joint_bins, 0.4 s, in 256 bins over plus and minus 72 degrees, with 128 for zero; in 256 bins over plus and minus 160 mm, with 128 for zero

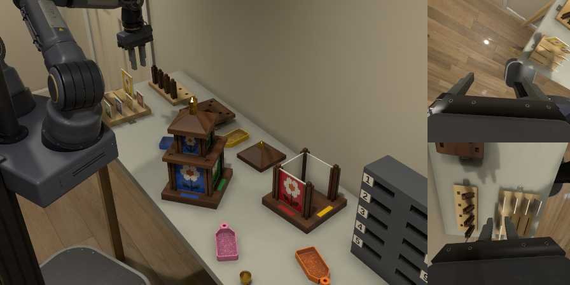R joints -67 83 -79 87 62 74 88, 482 5 167, 0 -1 -100, -98 19 0, 26. L joints 6 8 -10 93 -19 74 -12, 401 384 334, 0 0 -100, 0 -100 0, 110. Torso joints 580. Base. Camera -635 -1119 885, 67 49 -56, 57 -82 -4

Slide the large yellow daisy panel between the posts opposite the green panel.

130 138 131 104 132 133 165 60 128 128 128 128 128 128 128 255 127 128 128 128
